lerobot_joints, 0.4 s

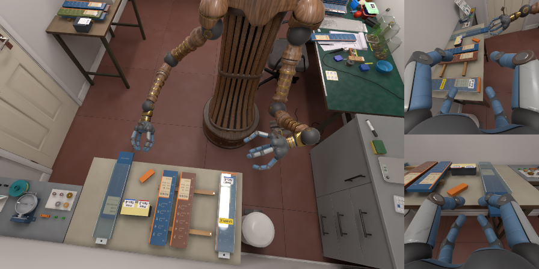R joints -69 -43 81 98 71 -18 105, 685 -635 55, 96 -1 -28, -20 -70 -68, 50, tips 0 -35 178, 34 0 178, 0 35 179, -35 0 179. L joints -6 33 10 103 60 -104 70, 742 16 295, 23 -87 -43, -83 -41 39, 120, tips 0 70 179, 69 0 179, 0 -69 179, -69 0 179. Torso joints 323. Base. Camera 1120 -207 1262, -43 -4 -90, -10 100 0
{"right_j1.pos": -68.5, "right_j2.pos": -42.9, "right_j3.pos": 81.0, "right_j4.pos": 97.9, "right_j5.pos": 71.0, "right_j6.pos": -18.0, "right_j7.pos": 105.0, "right_grip.pos": 25, "right_thumb_x.pos": 0.0, "right_thumb_y.pos": -34.8, "right_thumb_z.pos": 178.5, "right_index_x.pos": 34.4, "right_index_y.pos": 0.1, "right_index_z.pos": 178.3, "right_middle_x.pos": 0.1, "right_middle_y.pos": 34.6, "right_middle_z.pos": 178.6, "right_ring_x.pos": -34.6, "right_ring_y.pos": 0.0, "right_ring_z.pos": 178.9, "left_j1.pos": -5.5, "left_j2.pos": 33.4, "left_j3.pos": 10.3, "left_j4.pos": 103.3, "left_j5.pos": 60.0, "left_j6.pos": -103.9, "left_j7.pos": 69.6, "left_grip.pos": 61, "left_thumb_x.pos": 0.0, "left_thumb_y.pos": 70.0, "left_thumb_z.pos": 179.2, "left_index_x.pos": 69.4, "left_index_y.pos": 0.0, "left_index_z.pos": 179.0, "left_middle_x.pos": 0.0, "left_middle_y.pos": -69.4, "left_middle_z.pos": 179.0, "left_ring_x.pos": -69.4, "left_ring_y.pos": 0.0, "left_ring_z.pos": 179.0, "t1.pos": 323.1, "forward.pos": 0.0, "left.pos": 0.0, "turn_left.pos": 0.0}

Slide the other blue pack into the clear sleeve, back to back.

{"right_j1.pos": -70.2, "right_j2.pos": -32.9, "right_j3.pos": 87.0, "right_j4.pos": 107.3, "right_j5.pos": 44.9, "right_j6.pos": -36.6, "right_j7.pos": 123.3, "right_grip.pos": 26, "right_thumb_x.pos": 0.0, "right_thumb_y.pos": -34.2, "right_thumb_z.pos": 178.6, "right_index_x.pos": 34.6, "right_index_y.pos": 0.0, "right_index_z.pos": 178.2, "right_middle_x.pos": 0.0, "right_middle_y.pos": 34.4, "right_middle_z.pos": 178.5, "right_ring_x.pos": -34.4, "right_ring_y.pos": -0.1, "right_ring_z.pos": 178.7, "left_j1.pos": -5.5, "left_j2.pos": 33.4, "left_j3.pos": 10.3, "left_j4.pos": 103.3, "left_j5.pos": 60.0, "left_j6.pos": -103.9, "left_j7.pos": 69.7, "left_grip.pos": 61, "left_thumb_x.pos": 0.0, "left_thumb_y.pos": 70.0, "left_thumb_z.pos": 179.2, "left_index_x.pos": 69.8, "left_index_y.pos": 0.0, "left_index_z.pos": 179.1, "left_middle_x.pos": 0.0, "left_middle_y.pos": -69.8, "left_middle_z.pos": 179.0, "left_ring_x.pos": -69.8, "left_ring_y.pos": 0.0, "left_ring_z.pos": 179.0, "t1.pos": 322.3, "forward.pos": -0.1, "left.pos": 0.1, "turn_left.pos": 0.0}
